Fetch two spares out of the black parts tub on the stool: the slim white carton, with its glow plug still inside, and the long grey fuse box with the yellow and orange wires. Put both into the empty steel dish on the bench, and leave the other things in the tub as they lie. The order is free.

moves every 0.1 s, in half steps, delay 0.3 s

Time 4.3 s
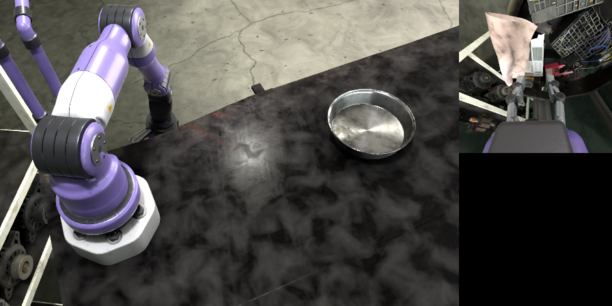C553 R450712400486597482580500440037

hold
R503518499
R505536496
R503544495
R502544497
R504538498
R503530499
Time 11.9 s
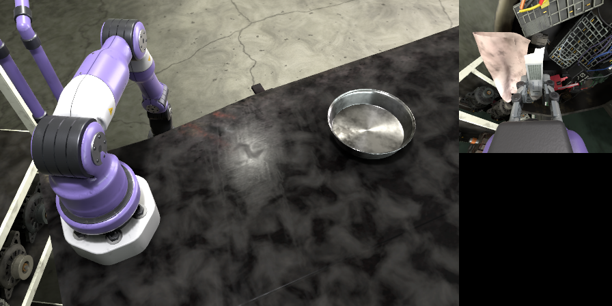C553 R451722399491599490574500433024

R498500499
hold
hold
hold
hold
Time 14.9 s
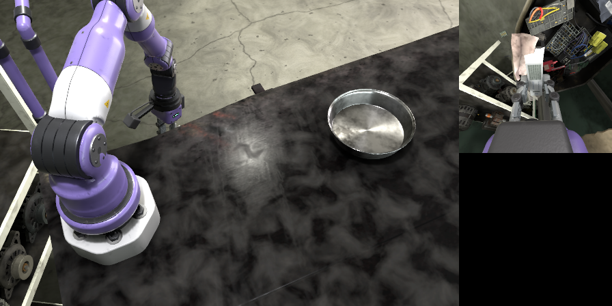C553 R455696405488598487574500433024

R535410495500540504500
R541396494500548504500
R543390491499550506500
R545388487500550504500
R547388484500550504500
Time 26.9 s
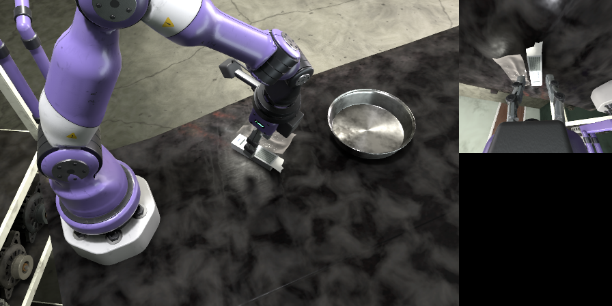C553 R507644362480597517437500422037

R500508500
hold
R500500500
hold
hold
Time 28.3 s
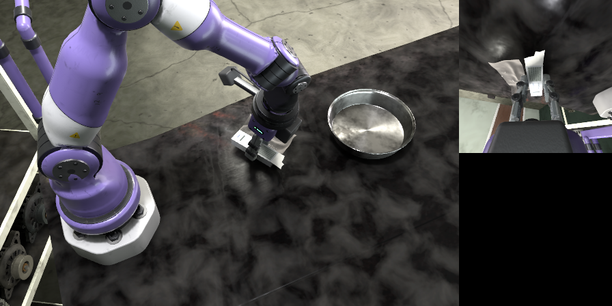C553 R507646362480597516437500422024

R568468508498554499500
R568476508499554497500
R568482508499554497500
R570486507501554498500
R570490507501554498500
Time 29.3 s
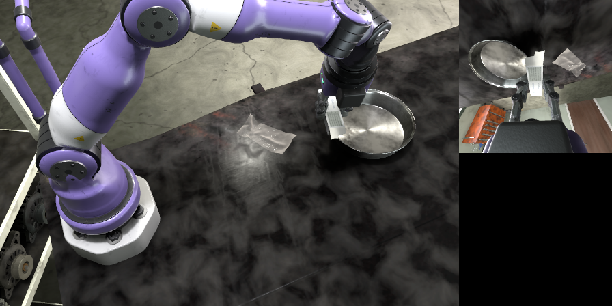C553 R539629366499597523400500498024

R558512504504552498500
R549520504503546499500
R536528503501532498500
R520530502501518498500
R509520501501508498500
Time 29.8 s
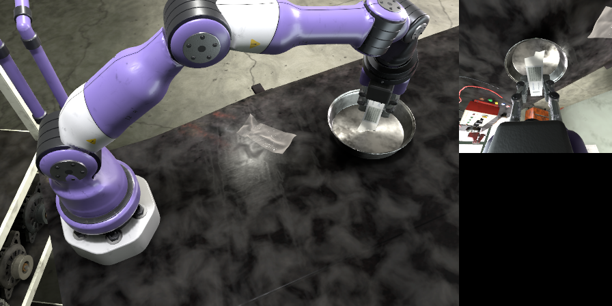C553 R556630367511597522412500547024

R504510500
hold
hold
hold
hold
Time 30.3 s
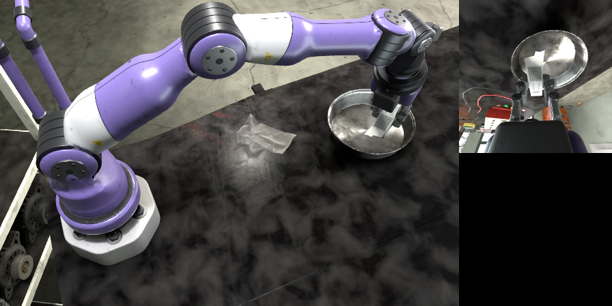C553 R561636367515597520420500561024

hold
R499518502
R499534502
R499536502
R499530502
R500526500
R500520500
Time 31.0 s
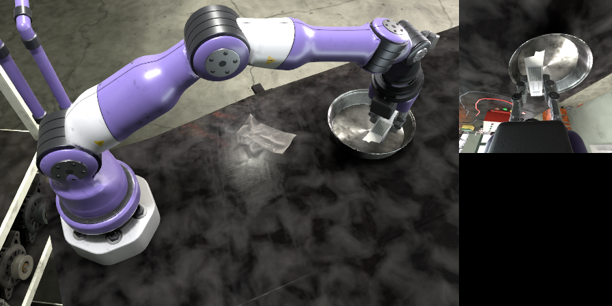C553 R561641368515597520420500561024

R500512500
R500506500
R500502500
hold
hold
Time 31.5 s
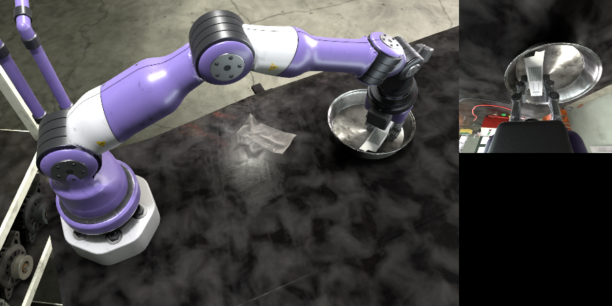C553 R561646368515597520420500561024

R500500500500500500513
hold
hold
hold
hold
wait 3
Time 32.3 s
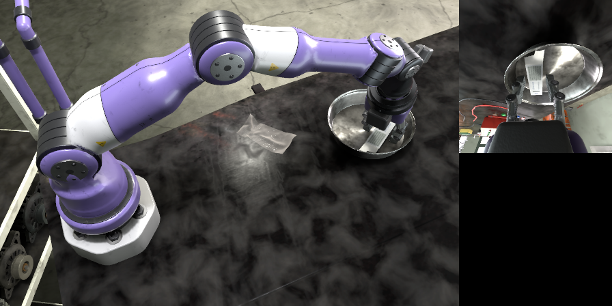C553 R561647368515597520420500561037

R500478500
R497452501500496500500
R482432503496484500500
R466426506494468499495
R448444509491452499500
R436470510488440500485
R430490512488436500500
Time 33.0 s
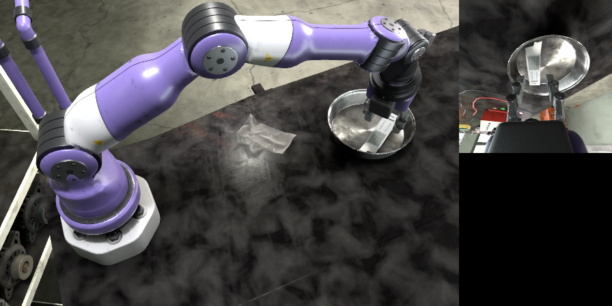C553 R559637368515597520417501556037

R428500511490436501500
R427508510490436501500
R427514510490434501500
R426520507490434501500
R426522507491436499500
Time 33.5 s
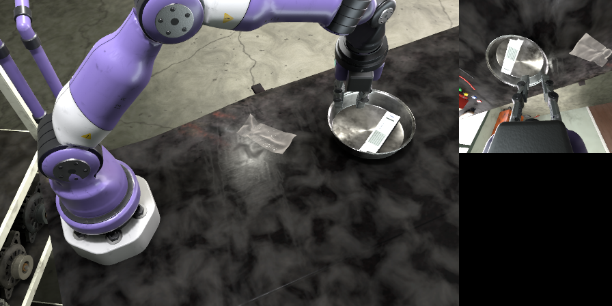C553 R543629371506598516400505506022

R426526507491436499500
R427530505490436501500
R435532503490440501500
R445532502493446500500
R461534503495464501500
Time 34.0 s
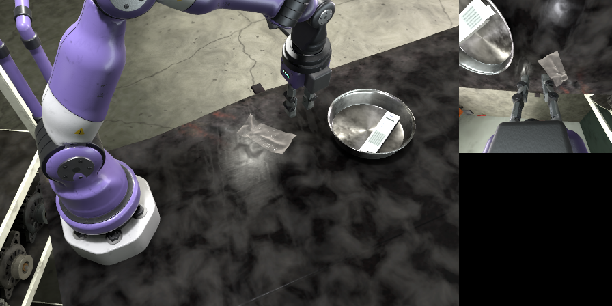C553 R523634373500600509415505448022

R478532501496480502500
R491522499
R497508501500498500500
hold
R500500500
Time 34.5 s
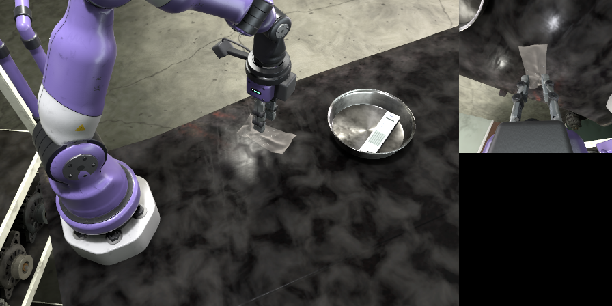C553 R510643373497600502443500418022

hold
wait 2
R503512499
R504524498
R504528498
R503526499
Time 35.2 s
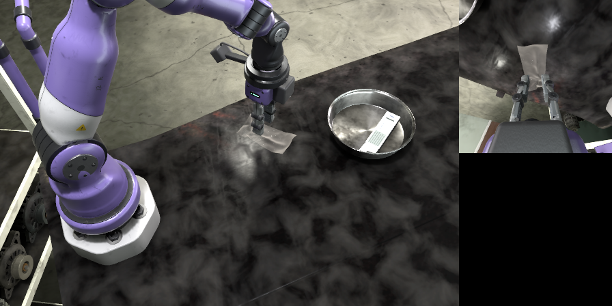C553 R510644373497600502444500417022

R503518499
R502510501
R500506500
hold
hold
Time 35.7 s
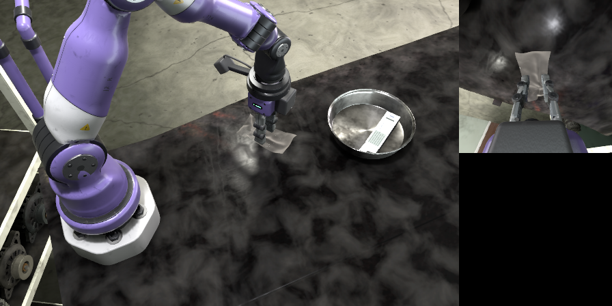C553 R511651373497600502444500417022

R500502500
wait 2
R500502500500500500490
R500502500500500500490
R500502500500500500490
hold
R500502500500500500490
R500502500500500500494
R500502500500500500495
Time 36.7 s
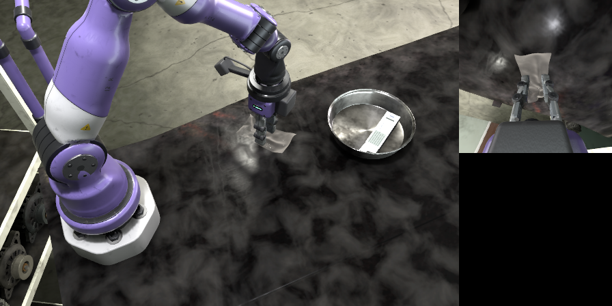C553 R511652373497600502444500417013

hold
hold
hold
hold
hold
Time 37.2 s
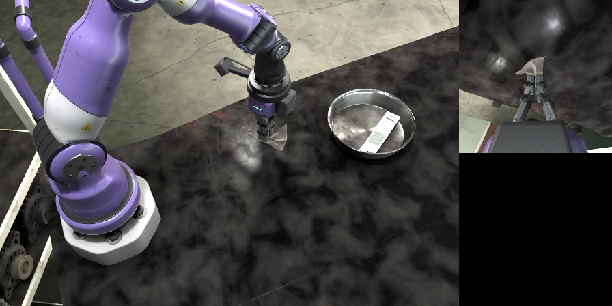C553 R511652373497600502444500417001

hold
hold
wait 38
R498486499
R497472501
R495460504
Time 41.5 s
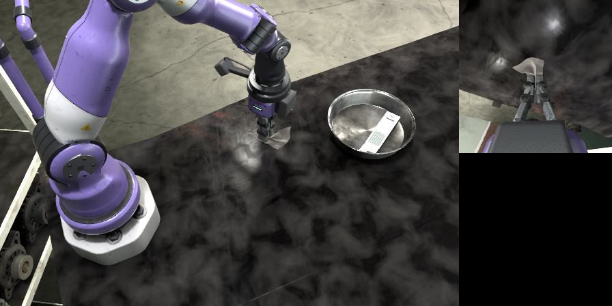C553 R511652373497600502444500417001

R491454507
R491460507
R492472505
R496484502
hold
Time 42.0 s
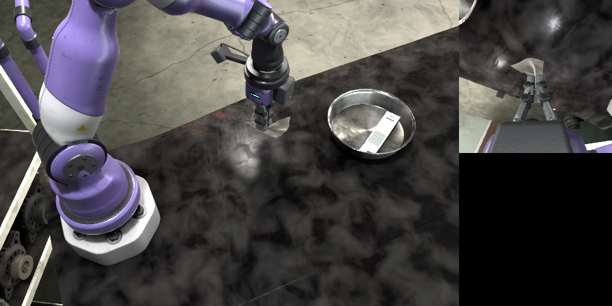C553 R509643374497600502444500417001

R500498500
hold
hold
hold
R485498514501490498500
R468496530501478498500
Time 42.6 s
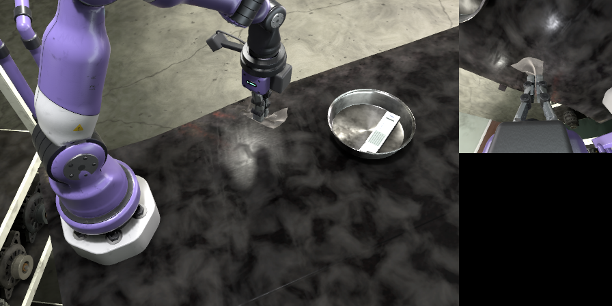C553 R508639374497600502444500417001

R449496546504468498500
R435496559507458497500
R423500563507452497500
R417508565505448496500
R418520560504448498500
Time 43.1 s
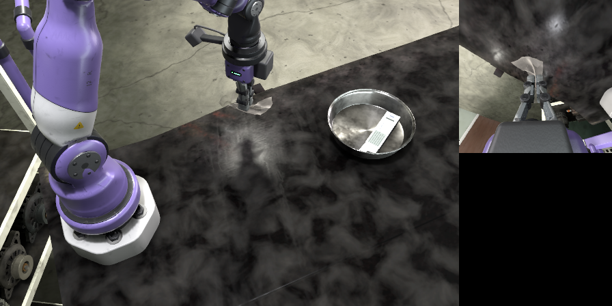C553 R500639382499600504460503408001

R417532553503448502500
R419552542502446504500
R423572531499446506500
R428590520494450506500
R431602510493452508500
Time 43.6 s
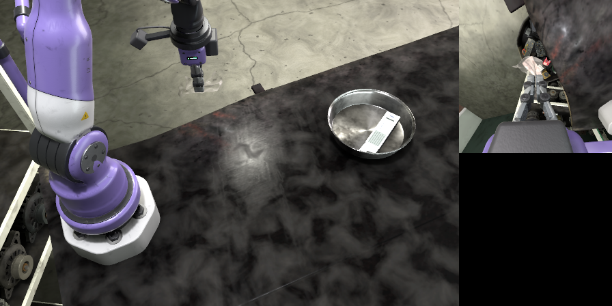C553 R478644398498600506508506400001

R437610500493454508500
R443612494493456508500
R450614491492460509500
R455616489492464509500
R461618488493468508500
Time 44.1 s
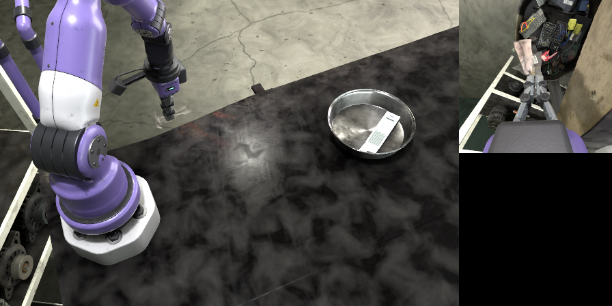C553 R458674401491600496555501416001

R468620488494474506500
R479614492496482502500
R489602496499490502500
R495576497
R498550499502498501500
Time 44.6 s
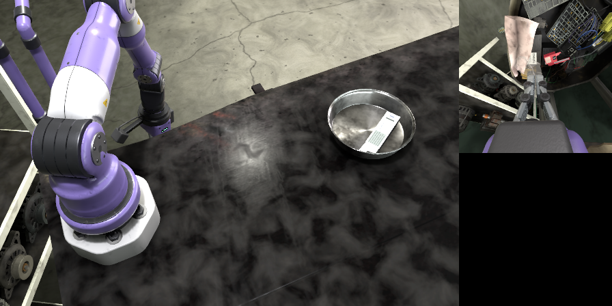C553 R448703398488598486574500433001

R500526500
R500512500
hold
hold
hold
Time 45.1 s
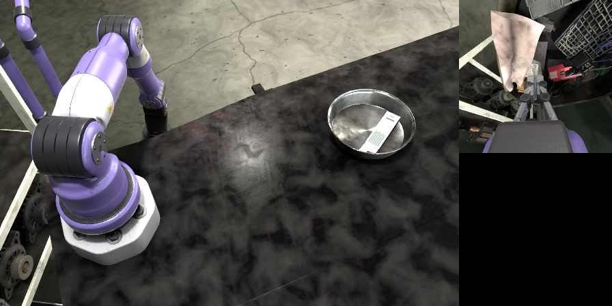C553 R447719398488598485576500436001

hold
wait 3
R501512498500508500500
R499526497500514500500
R498530496500512500500
R498526496500508500500
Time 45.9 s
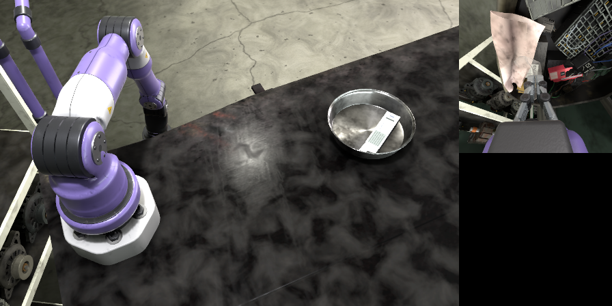C553 R447719398488598486576500435001

R498522496
R498518496
R498512499
R500506500
hold
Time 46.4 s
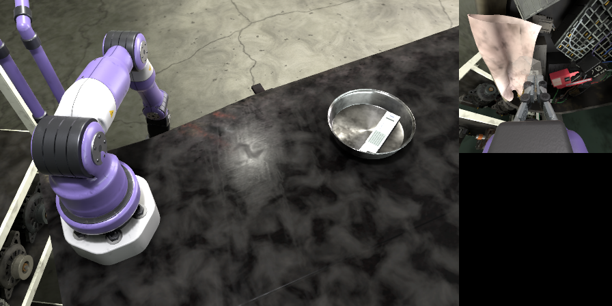C553 R447726397486598486570500429001

hold
hold
hold
R500500500500500500516
hold
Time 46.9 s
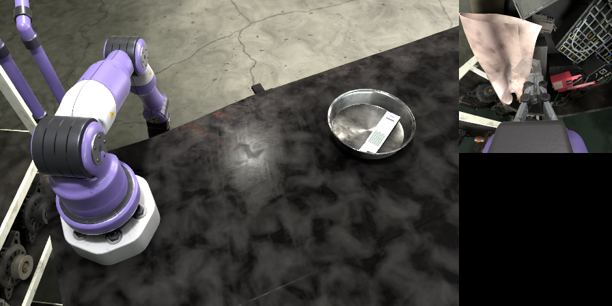C553 R446728397486598487570500429001

hold
hold
hold
hold
hold
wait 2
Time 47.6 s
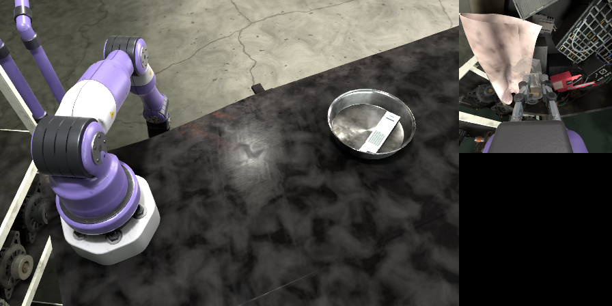C553 R446728397486598487570500429018

R500486500
R500470500
R504458505
R507454509
R508458510
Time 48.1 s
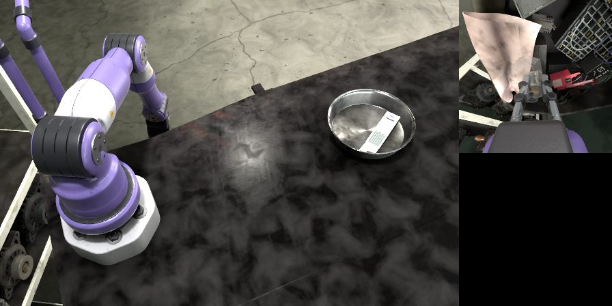C553 R446724397486598487570500429017

R508464510
R506478506
R502490504
hold
hold
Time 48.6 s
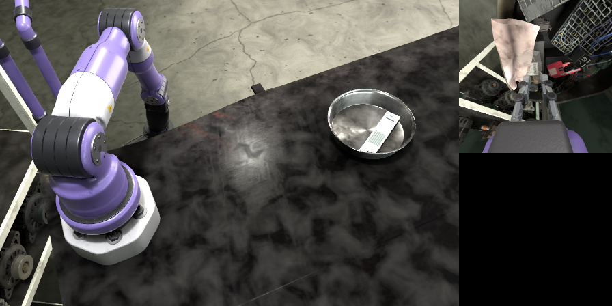C553 R448714399486598487570500429017

hold
R507498504500510496505
R517494510501522494515
R526490518503536490500
R534488520504546486523
R540488524503552483500
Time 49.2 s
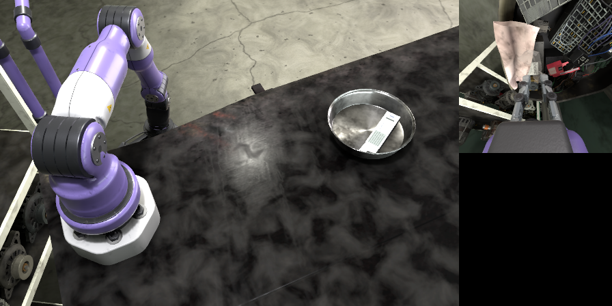C553 R449713400488598487566499425017

R543488526503556483508
R545490527503558483500
R545492527504560481504
R545498527504558481500
R543504526504556481500
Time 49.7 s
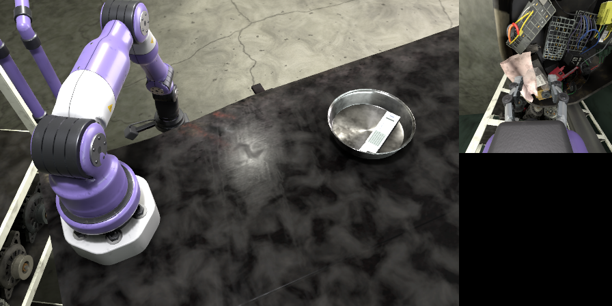C553 R458711405496600494530495405050

R540508524505552484500
R533508519504546486500
R525508513503534488500
R515506509502522492500
R507502504502512497500
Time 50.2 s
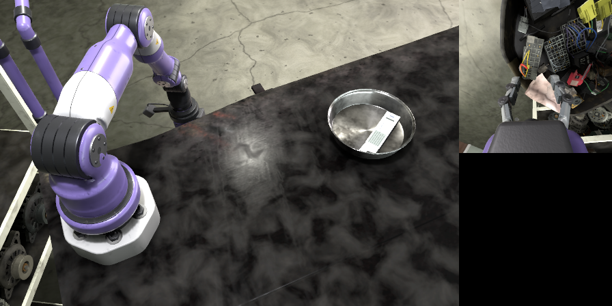C553 R470711412510599496476498403054

R503500502
hold
hold
hold
hold
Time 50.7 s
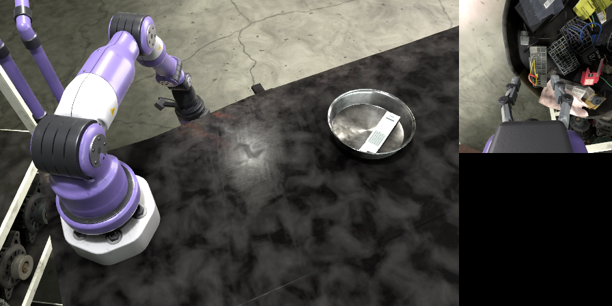C553 R475712415515599495457502410054

hold
R502518497500498500500
R504536493
R504544493500498500500
R504542493
R503536495
R501530498
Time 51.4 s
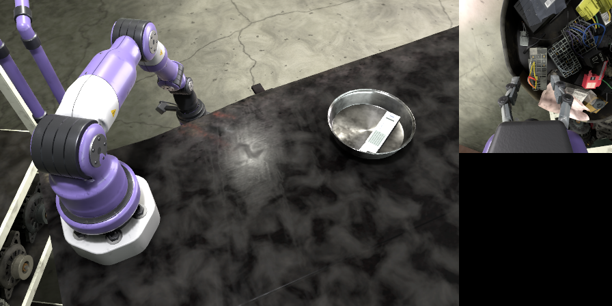C553 R475716414515599495458502409054

R499528502
R499528502
R500524500
R501520498500500500476
R501514498
